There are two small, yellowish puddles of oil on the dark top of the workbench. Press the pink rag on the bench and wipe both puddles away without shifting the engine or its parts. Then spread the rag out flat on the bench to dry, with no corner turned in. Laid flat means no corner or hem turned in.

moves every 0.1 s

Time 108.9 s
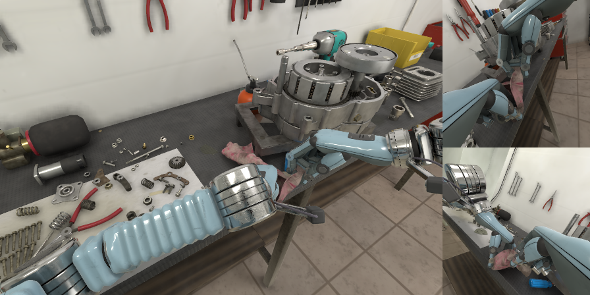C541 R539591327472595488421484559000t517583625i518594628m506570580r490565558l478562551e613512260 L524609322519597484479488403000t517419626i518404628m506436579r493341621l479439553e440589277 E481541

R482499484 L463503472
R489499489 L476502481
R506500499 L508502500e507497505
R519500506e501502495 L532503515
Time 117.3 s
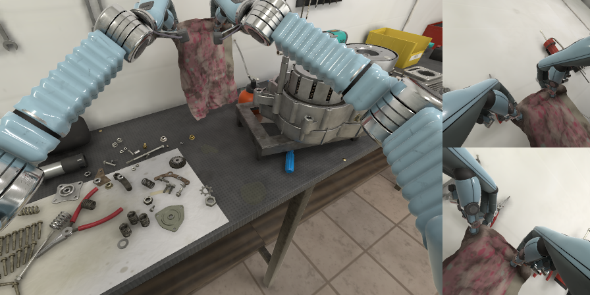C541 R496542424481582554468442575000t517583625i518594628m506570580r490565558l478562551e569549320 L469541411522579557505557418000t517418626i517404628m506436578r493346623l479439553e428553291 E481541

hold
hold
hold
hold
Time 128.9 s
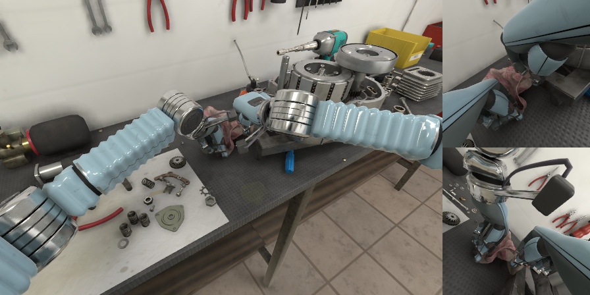C541 R515592372514597521460486591000t517583625i518595628m506570580r490565558l478562551e596555302 L501611369536589473496473404000t517418626i518404628m505438587r488440584l479439553e434571287 E481541

Lm500496508r500496507
Lr500496507
R500499500 Lm500495508r500495507e498497501
R499497500500499500500 L499499499500501500500m500495508r500495507
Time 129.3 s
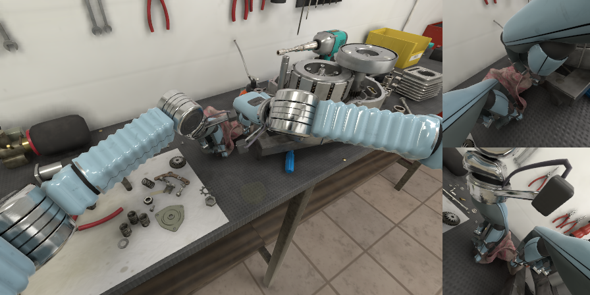C541 R515592372514597521460486591000t517583625i518595628m506570580r490565558l478562551e596555302 L501611369536589473496473404000t517418626i518403628m505439589r488434593l479439552e433571288 E481541

R498494501500499501500 L498495499501502501500r500495507
R496489502500498501500 L495489499502504501500m500495508r501494507
R493486502499497501500 L491485498503506502500m500495508r501494506
R488487503499497501500 L487485497504508503500r501493506
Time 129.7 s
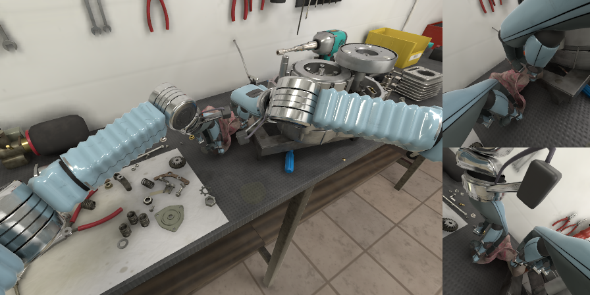C541 R512587373512597520457486589000t517583625i518595628m506570580r490565558l478562551e595553303 L498606368532591474490476403000t517418626i518403628m505439592r489427601l479439552e430569287 E481541

R485489504499496501500 L484487497505511503500m500495508r500493506
R482493504498495501500 L482490496505513503500m500495508r500493506
R480496503498495501500 L481494495505514504500r500492506
R481498502498496500500 L483496495505514504500m500494508r500492505
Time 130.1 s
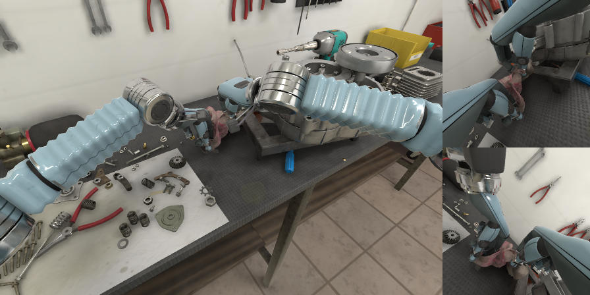C541 R504584375509598518451488586000t517583625i518594628m506570580r490565558l478562551e591553307 L489603367521595477472483406000t518418626i518403628m505439595r489418609l479439552e422567285 E481541

R484498502498496500500 L485497495504512504500m500494508r500492505
R488499502499497501500 L488498497503509503500r500491505
R493499501500498501500 L493498498502506501500m500494508r500491504
R497499500 L497499498m500494508r500491504
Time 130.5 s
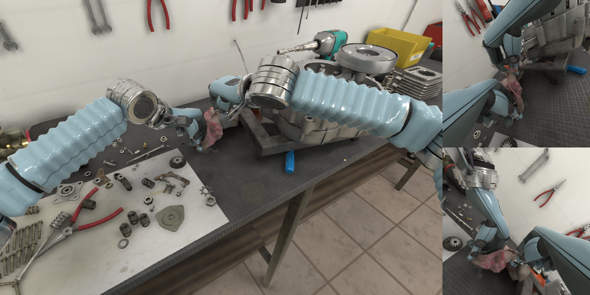C541 R499584376508598517448489585000t517583625i518594628m506570580r490565558l478562551e587554310 L485602366515597479461486409000t518418626i518403628m505439600r489407615l479439552e417566283 E481541

Lr500491504
Lm500494508r500490503
Lm500493508r500490503
Lr500490503
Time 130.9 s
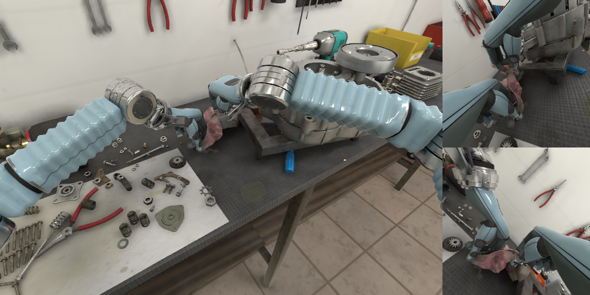C541 R499584376508598517448489585000t517583625i518594628m506570580r490565558l478562551e587554310 L484602366516596479461486409000t518418626i518403628m506438605r489395619l479439552e417566283 E481541

Lm500493508r500490502
Lm500493508r500489502
Lm499493507r500489501
R500501500 Lm499492507r500489501
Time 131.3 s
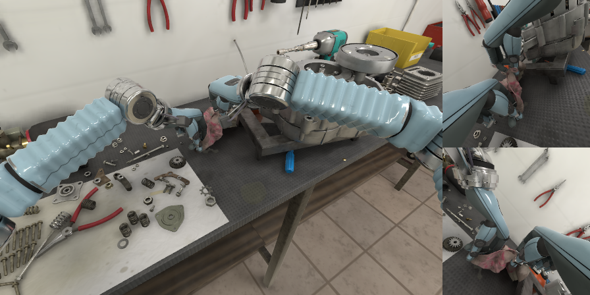C541 R499584376508598517448489585000t517583625i518594628m506570580r490565558l478562551e587554310 L485602366516596479461486409000t518418626i518403628m506435610r489382621l479439552e417566283 E481541

R500502499 L500501499m499492507r500489500
R500502499 L500503499m500492507r500489500
R500502499 L500503499m500492507r500489499
R500503498 L500503499m500492507r500489499
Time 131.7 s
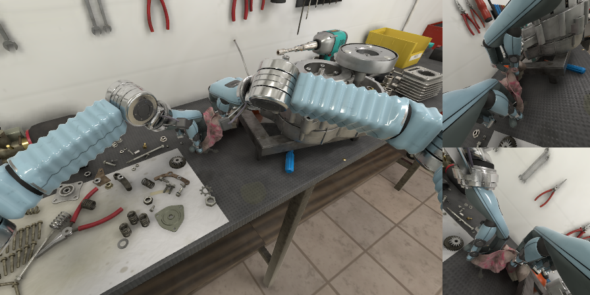C541 R499585375508598517448489585000t517583625i518594628m506570580r490565558l478562551e587555310 L484603365516596479461486409000t518418626i518403627m505433614r489368621l479439552e417567282 E481541

R499503498 L500503498m500491507r500490499
R499503498 L500503498m500491507r500492500
R500504498 L500503499m500491507r500494500
R500504498 L500503499r500495501
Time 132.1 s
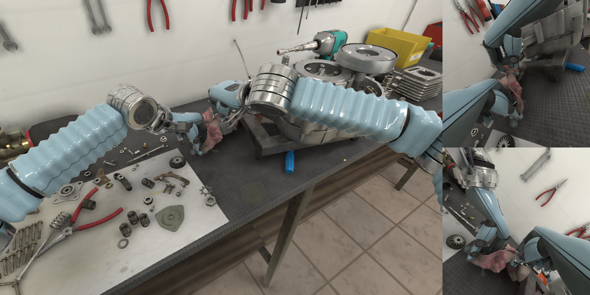C541 R499587375508598517448489585000t517583625i518594628m506570580r490565558l478562551e587556309 L485605365516596479461486409000t518418626i518403627m506433616r488358621l479439552e416568282 E481541

R500503499 L500504499m500491507r500496501
R500503499 L500504498r500496501
R500503499 L500503498m499491507r500496500
R500503498 L500503498m499491507r500496500
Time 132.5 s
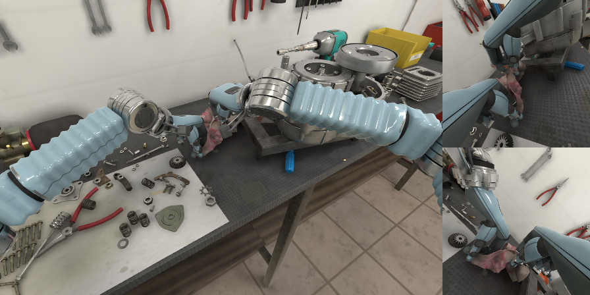C541 R499589375508598517448489585000t517583625i518594628m506570580r490565558l478562551e587557309 L485606364516596479461486409000t518418626i518403627m505431619r488353622l479439552e416569281 E481541

R500503498 L500503499m499491507r500496500
R500503499 L500503499m500490507r500496501
R500502499 L500502499r500496500
R500501499 L500501499m501490507
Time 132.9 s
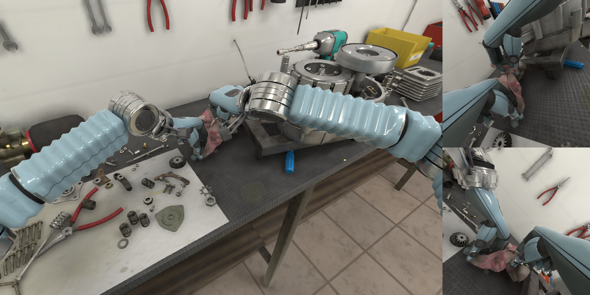C541 R499590374508598517448489585000t517583625i518594628m506570580r490565558l478562551e587557309 L485608364516596479461486409000t518418626i520403628m504430622r488348622l479439552e416570281 E481541

Lr500499500
Lm501490506
Lm501490506
hold
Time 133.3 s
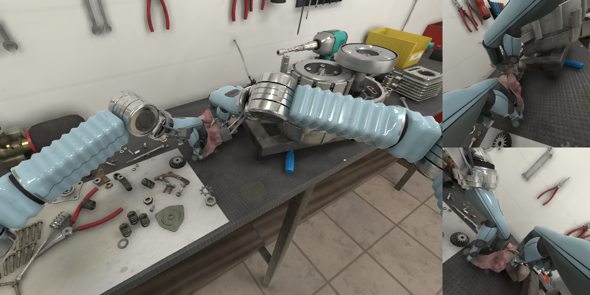C541 R499590374508598517448489585000t517583625i518594628m506570580r490565558l478562551e587557309 L485608364516596479461486409000t518418626i518403628m506429623r488347622l479439552e416570281 E481541

Lm500490506
Lm500494499
Lm500509493
Lm500509493
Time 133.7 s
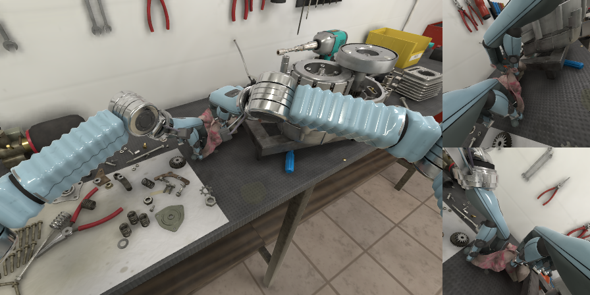C541 R499590374508598517448489585000t517583625i518594628m506570580r490565558l478562551e587557309 L485608364516596479461486409000t518418626i518403628m506430620r488347622l479439552e416570281 E481541

Lm500508492
Lm500508492
Lm500508492
Lm500508492
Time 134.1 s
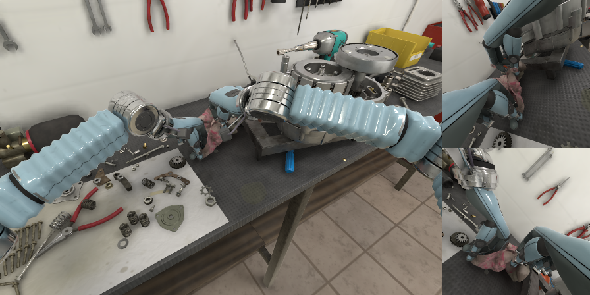C541 R499590374508598517448489585000t517583625i518594628m506570580r490565558l478562551e587557309 L485608364516596479461486409000t517418626i518404628m506438613r488347622l479439552e416570281 E481541

Lm500507492
Lm500507492
Lm500507492
Lm500507492
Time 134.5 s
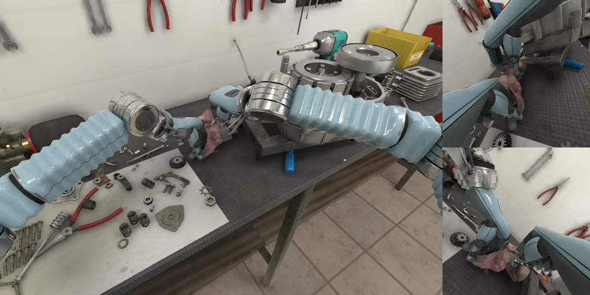C541 R499590374508598517448489585000t517583625i518594628m506570580r490565558l478562551e587557309 L485608364516596479461486409000t517418626i518404628m506441609r488347622l479439552e416570281 E481541

Lm500507491
hold
Lm500507491
R500500500 L499500499500504500500
